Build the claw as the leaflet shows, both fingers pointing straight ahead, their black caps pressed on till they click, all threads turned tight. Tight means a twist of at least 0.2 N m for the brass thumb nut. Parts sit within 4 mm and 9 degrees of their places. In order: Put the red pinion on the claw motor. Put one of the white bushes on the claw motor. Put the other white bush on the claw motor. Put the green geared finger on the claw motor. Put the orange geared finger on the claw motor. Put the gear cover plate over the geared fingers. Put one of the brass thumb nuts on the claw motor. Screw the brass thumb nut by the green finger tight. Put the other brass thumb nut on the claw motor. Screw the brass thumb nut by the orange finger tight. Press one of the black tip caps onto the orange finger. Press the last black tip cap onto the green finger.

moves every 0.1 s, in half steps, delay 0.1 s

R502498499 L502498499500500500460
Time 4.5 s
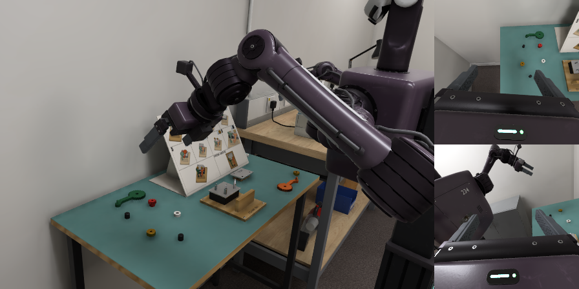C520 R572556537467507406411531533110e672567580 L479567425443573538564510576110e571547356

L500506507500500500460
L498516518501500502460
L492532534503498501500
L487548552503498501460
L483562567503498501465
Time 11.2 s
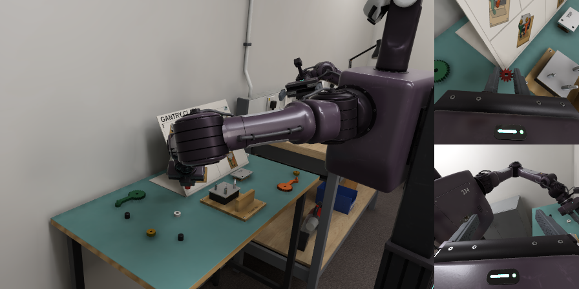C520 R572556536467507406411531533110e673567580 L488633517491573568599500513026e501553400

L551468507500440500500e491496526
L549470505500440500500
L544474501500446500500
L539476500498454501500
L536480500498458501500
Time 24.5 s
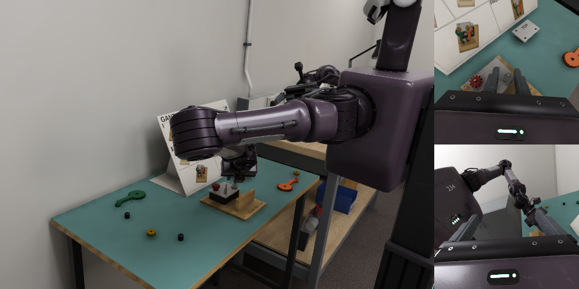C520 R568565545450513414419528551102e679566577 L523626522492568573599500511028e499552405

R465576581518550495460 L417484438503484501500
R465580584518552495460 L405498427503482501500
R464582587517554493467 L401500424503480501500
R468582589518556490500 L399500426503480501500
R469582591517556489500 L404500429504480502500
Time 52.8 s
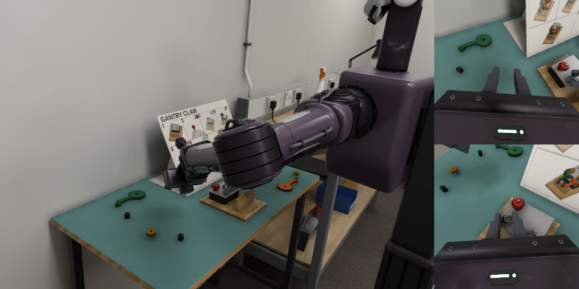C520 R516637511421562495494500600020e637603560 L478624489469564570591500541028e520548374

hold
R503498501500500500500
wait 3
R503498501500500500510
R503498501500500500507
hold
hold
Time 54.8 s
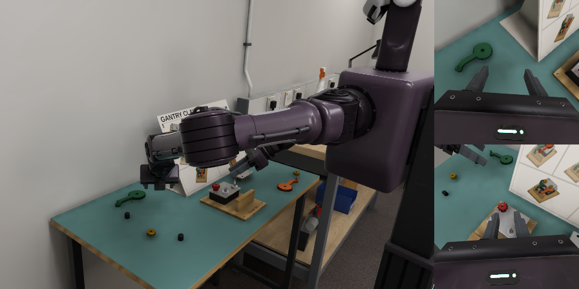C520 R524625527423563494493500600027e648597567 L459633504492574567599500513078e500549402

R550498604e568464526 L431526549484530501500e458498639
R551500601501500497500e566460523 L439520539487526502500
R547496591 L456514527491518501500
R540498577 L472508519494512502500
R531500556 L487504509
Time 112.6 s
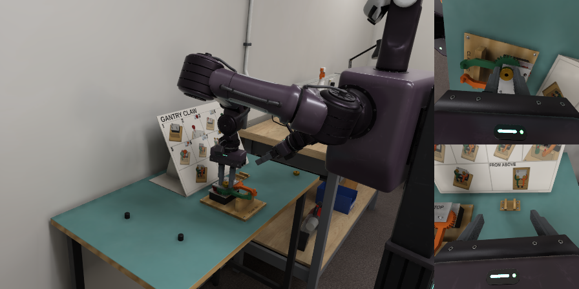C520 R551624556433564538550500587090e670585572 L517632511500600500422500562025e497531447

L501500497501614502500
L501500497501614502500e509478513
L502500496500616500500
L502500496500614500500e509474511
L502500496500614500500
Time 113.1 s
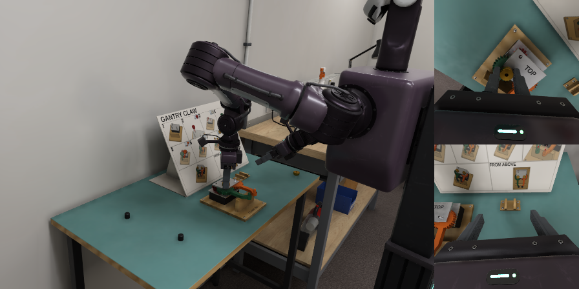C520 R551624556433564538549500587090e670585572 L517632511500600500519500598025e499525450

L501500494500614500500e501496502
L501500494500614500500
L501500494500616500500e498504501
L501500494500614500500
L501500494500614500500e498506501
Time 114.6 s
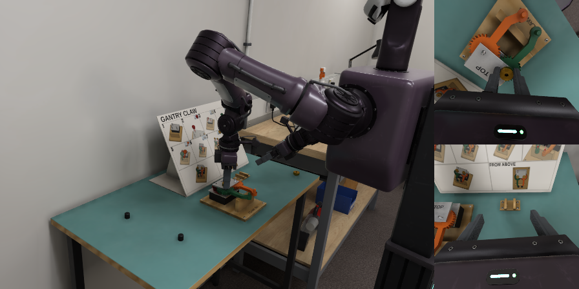C520 R551624556433564538550500587090e670585572 L517632511500600500503500400033e501520451

L501498497500500500500
hold
hold
hold
L501500497501452502500
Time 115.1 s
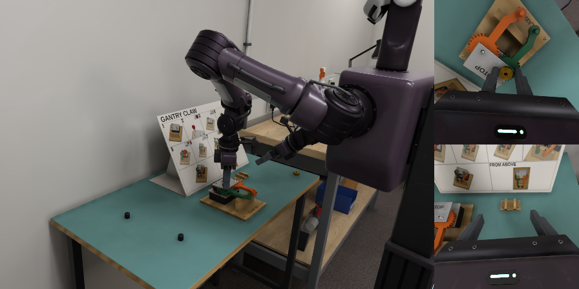C520 R551624556433564538549500587090e670585572 L517632511501600500503500400032e501520451

L501500497501404502500
L501500497500386500500
L500498500500386500500
L502498499500386500500
L502498499500386500500
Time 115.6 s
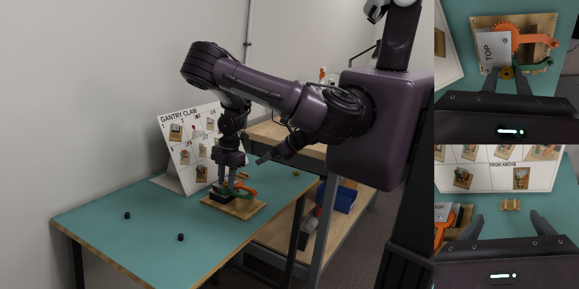C520 R551624556433564538550500587090e670585572 L517632511500600500586500450032e498528448

L501500497500386500500e494518494
L501500497500386500500
L502498499500384500500
L502498499500386500500
L502500499500386500500
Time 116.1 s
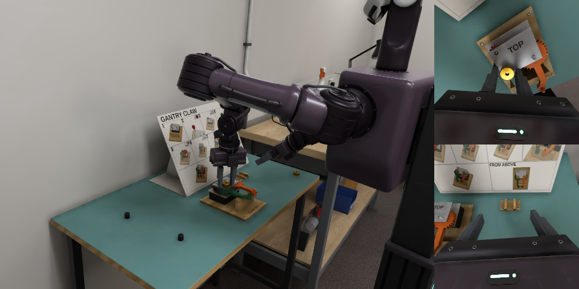C520 R551624556433564538550500587090e670585572 L517632511500600500584500554032e496534446

L502500499500386500500e497516499
L501498497500386500500e501506504
L501498497500386500500e501496502
L502500499500386500500
L502498499500386500500e502502506
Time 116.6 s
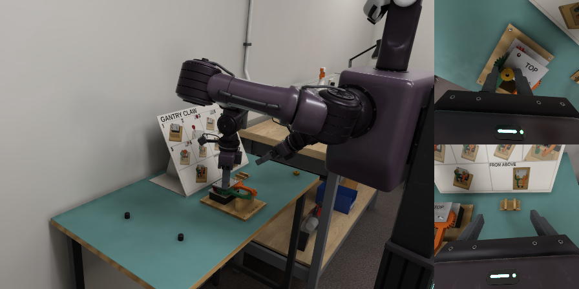C520 R551624556433564538550500587090e670585572 L517632511500600500492500600032e496536446

L502498499500384500500e502494506
L502498499500384500500
L501500497500386500500e503500508
L501500497500386500500
L502498499500386500500e501506504
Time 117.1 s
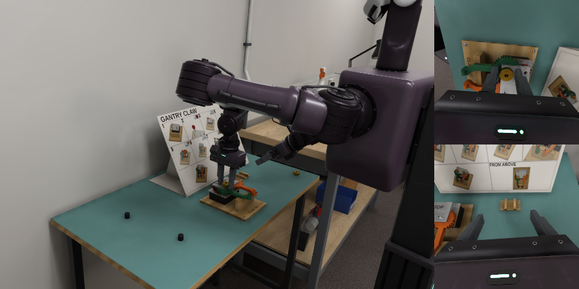C520 R551624556433564538550500587090e670585572 L517632511500600500408500538032e496536446

L501500497500386500500e503496508
L502498499500386500500e502498506
L503498498500394500481
L501498497500434500500
L501500497500478500500
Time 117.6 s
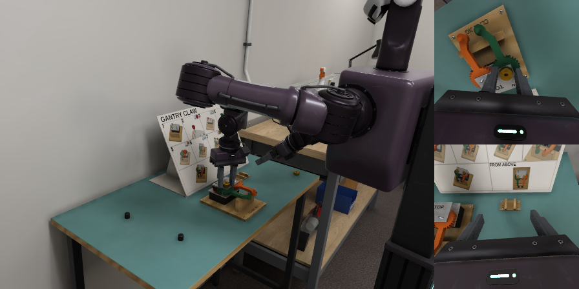C520 R551624556433564538550500587090e670584573 L517632511500600500414500449032e495537446

L502500499500496500500
L502498499
hold
hold
hold
L499498498500546500500e502486503
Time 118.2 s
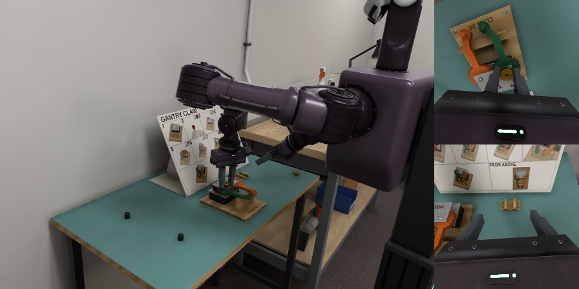C520 R551624556433564538550500587090e670584572 L518632511500600500415500447025e495538446

L499498498500594500500
L499498498500610500500
L499498498500610500500e503478505
L499498498500608500500
L501498497500610500500
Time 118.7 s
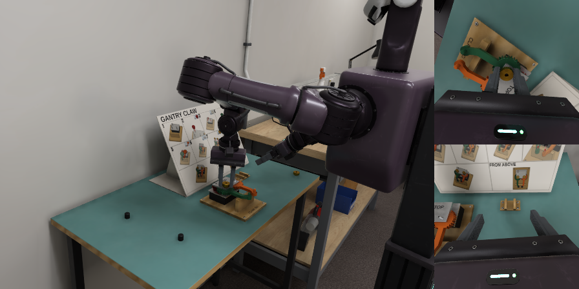C520 R551624556433564538550500587090e670585572 L517632511500600500405500530025e497532447

L501498497500610500500e507478510
L501498497500610500500
L501498497500610500500
L501498497500610500500e509476511
L502498496500608500500
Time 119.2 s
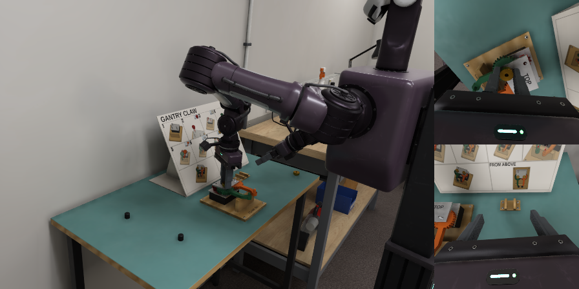C520 R551624556433564538549500587090e670585572 L517632511500600500478500598025e498526449

L502498496500608500500
L502498496500610500500e502492503
L502498496500610500500
L501498494500610500500e501502504
L501498494500610500500
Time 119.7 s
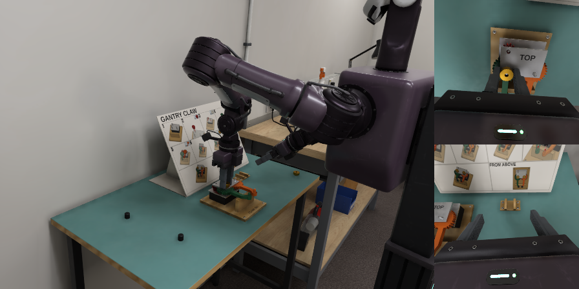C520 R551624556433564538549500587090e670585572 L517633512500600500573500568025e500524450

L501498494500610500500e498506501
L501498494500610500500
L501498494500610500500e501500502
L501498494500610500500e499508503
L498498494500608500500
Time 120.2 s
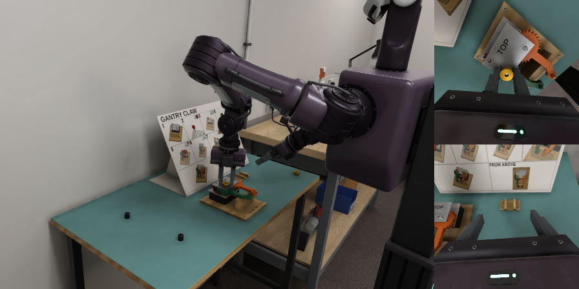C520 R552624557433564538550500587090e670585572 L517633512500600500596500471025e499524450

L498498494500610500500e501504504
L498498494498610501500
L501498497500608500500
L503498498500592500500
L505498497500572500500
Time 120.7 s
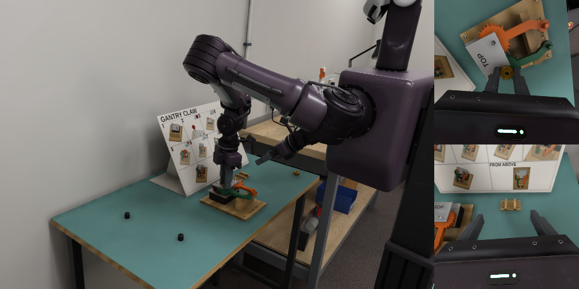C520 R551624556433564538549500587090e670584573 L517633511500600500527500404025e500521451

L505498497500556500500
L502498496500542500500
L502498496500524500500
hold
hold
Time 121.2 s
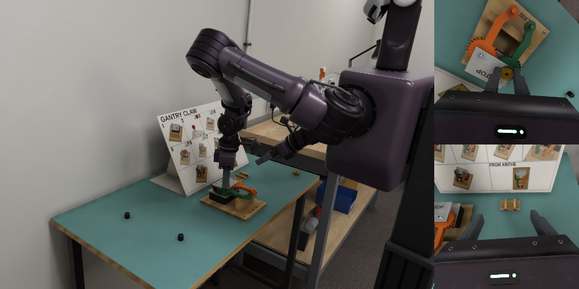C520 R551624556433564538550500587090e670584572 L517632511500600500487500401025e501520452

L501498494500502500500
L501498494500508500500
L502498496498522501500
L502498496498530501500
L499498496500522500500
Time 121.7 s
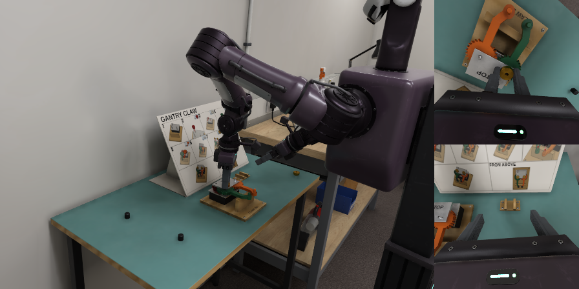C520 R551624556433564538550500587090e670584573 L517632511500600500477500403025e502519452

L499498496
hold
hold
R501482497 L499498496500500500510
R501464494500498500500 L499496496500500500507
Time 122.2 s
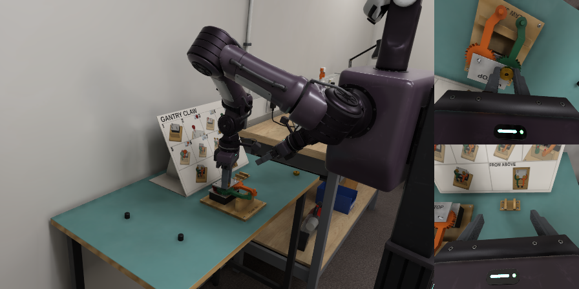C520 R552624557433564538549500587090e670585572 L517633511500600500471500404025e502519452

R501460494 L499482496
R501464497 L501464497499498498500
R502478499 L497446495499490496500
L489440488499476491500
L482460481497458485500
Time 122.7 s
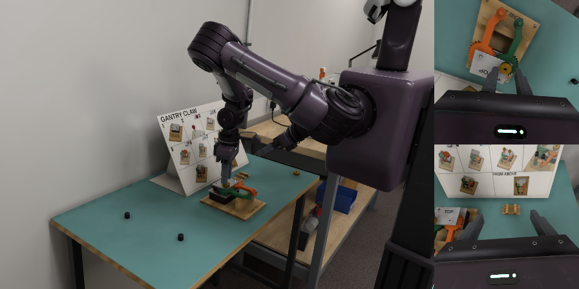C520 R552615556433564537549500587090e667593567 L516624510502600500476501403032e502514446

L474486476497444478500
L472502476500438476500
L470506477503438476500e476550429
L472506476506438477500e481556421
L471504478510438479500e489558419
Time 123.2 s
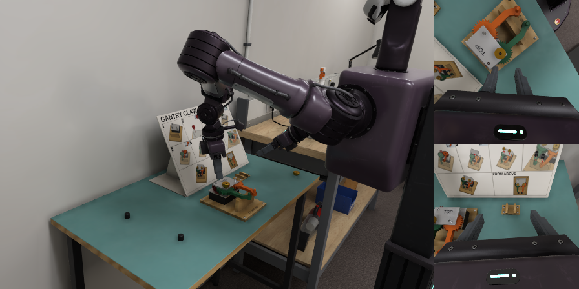C520 R551616556433564537549500587090e667593567 L509621505522597507530500405032e497525428

L471502481513438479500e497558413
L468504481514438481500
L466504482516438484500
L467502483519438485500
L464502483520438487500
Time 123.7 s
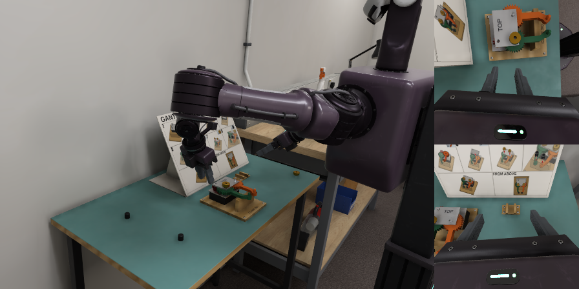C520 R551615556433564537549500587090e667593567 L500623500527590535579500438032e500539403

L462502482522438490500
L462502482524438493500
L461502481524438496500
R503498501 L458500480523438499500
L458500480524438500500
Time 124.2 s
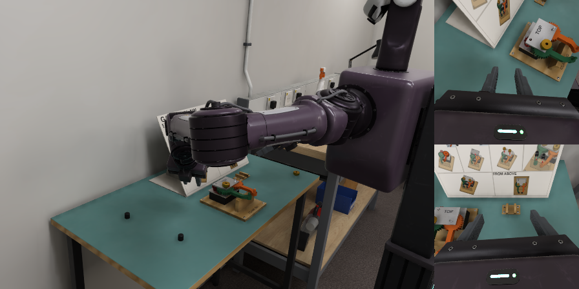C520 R551615556433564537549500587090e667593567 L488624495504577563600500494032e513548382

L462502480521442503500
L468500481518452505500
L476500485513464505500
L483500490509476503500
L492498496505488504500
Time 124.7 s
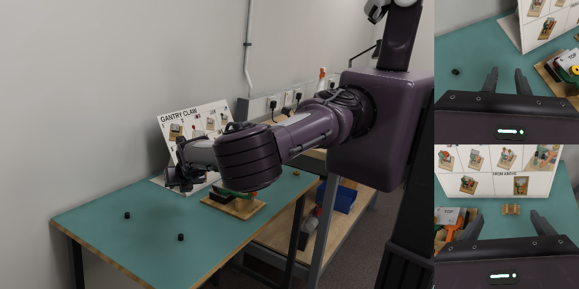C520 R551615556433564537549500587090e667593567 L479624490472566570592500538032e521550374

L502498499501496502500
L504498499
hold
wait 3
L504498502
hold
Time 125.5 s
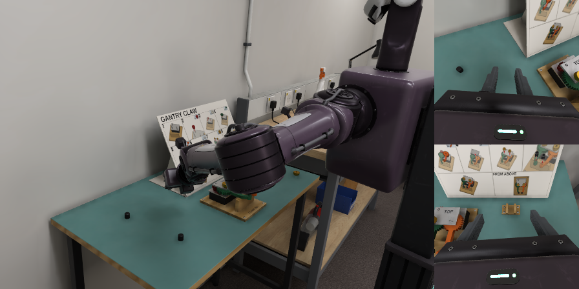C520 R551615556433564537549500587090e667593567 L478624490469564570591500541032e521550374

hold
hold
B499500503
B498500514
B496500529
B494500543
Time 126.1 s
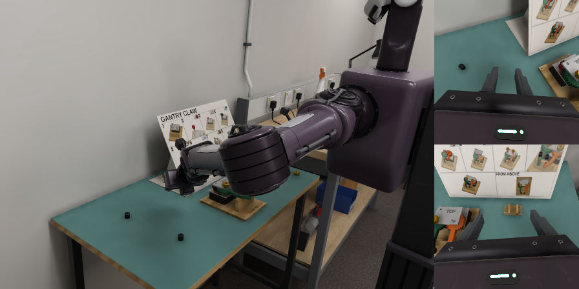C520 R548615553432564534545500589090e663593569 L477624483466565568589500545032e525550369

B492500555
B491500563
B490500568
B490500570
B490500569
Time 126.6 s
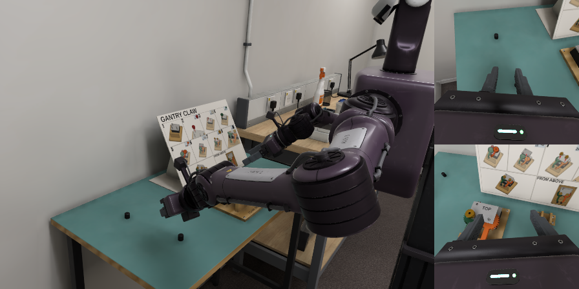C520 R532615529425564517522500597090e639593572 L480624444450564558576500565032e553550345

B490500564
B492501555
B494501544
B496500531
B498500515
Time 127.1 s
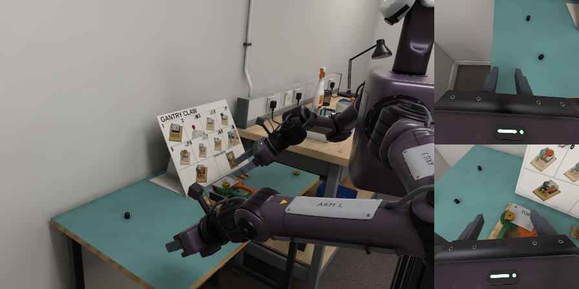C520 R523615507423564503503500600090e620593570 L488624414440564548562500579032e579550332

hold
hold
hold
hold
R506498501500500500460
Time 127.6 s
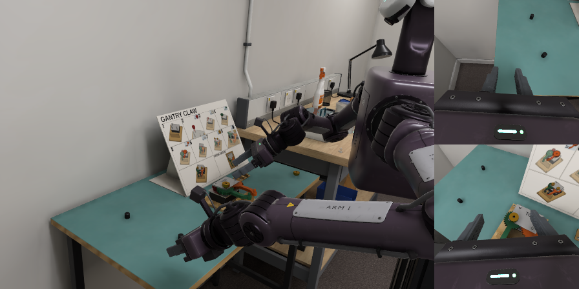C520 R522615507423564502503500600090e619593570 L488624414440565547561500579032e580550331

R513502513501502497460
R522508526500504493460
R539514544498506487500
R553522561499508481500e513502498
R567528575499512477469e510448539
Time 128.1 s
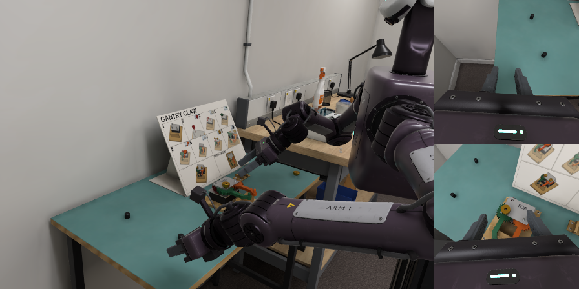C520 R530618515430571504506500600062e624595569 L488624414440565547561500579032e580550331

R575530587498514472500e521400570
R580532593497514471500e547376570
R581532592496514469500e565384553
R582530590494514470500
R581528588495514472500
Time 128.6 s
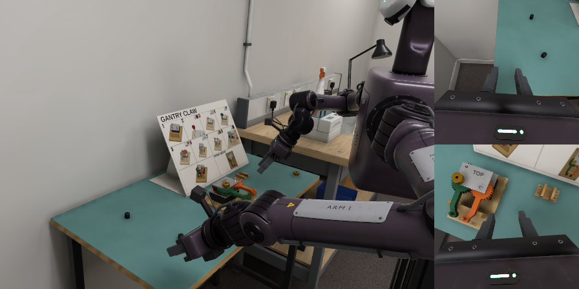C520 R552627539452587509520500598045e638565585 L488624414440564547561500579032e580550331

R581528585495512472500
R579526585494512473500
R579526585492514474500
R580526583491514472500
R581526585491512472500
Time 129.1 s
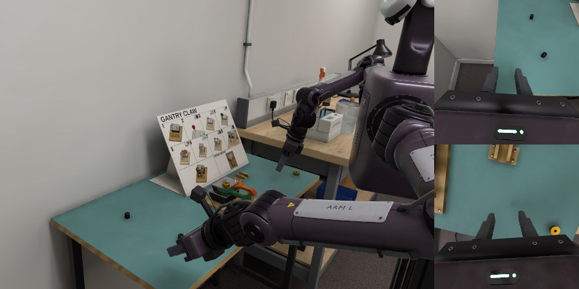C520 R573634562478597507532500595045e650533583 L488624414440565547561500579032e580550331

R579526582490512475500
R571522573492512477500
R561518562494510480500
R546514546494506484500
R532508529496504491500
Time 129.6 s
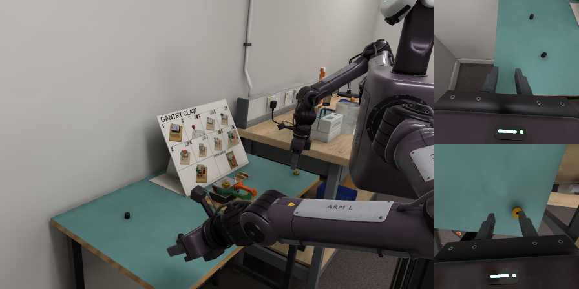C520 R591640581498600501541500591045e651525581 L488624414440565547561500579032e580550331

R516504513
R507500503501502497500
hold
R502498499500500500500
hold
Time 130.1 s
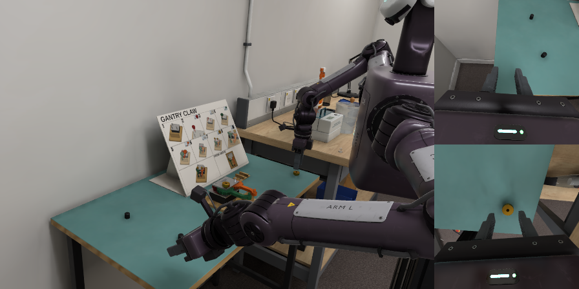C520 R593641582500600500542500591045e651525581 L488624414440565547561500579032e580550331

hold
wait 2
R501500497
hold
R501498497
hold
